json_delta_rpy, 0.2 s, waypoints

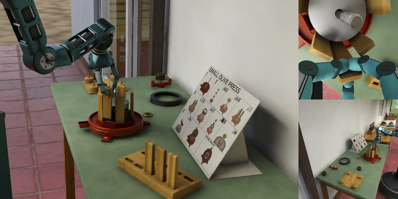R 453 -96 183, 6 -26 -97, -31 -92 23, 5, tips 0 -6 148, 6 4 149, -16 9 153. Base. Camera -813 -987 723, 82 46 -35, 50 -87 3

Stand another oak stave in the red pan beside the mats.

{"arm": {"position": {"x": 6.4, "y": 0.4, "z": -4.4}, "rotation": {"roll": -2.2, "pitch": 1.0, "yaw": 0.0}, "grip": 0.19, "thumb": {"thumb_x": 0.0, "thumb_y": 19.7, "thumb_z": -14.7}, "index": {"index_x": -28.9, "index_y": -17.0, "index_z": -27.9}, "middle": {"middle_x": 39.1, "middle_y": -23.0, "middle_z": -33.1}}}
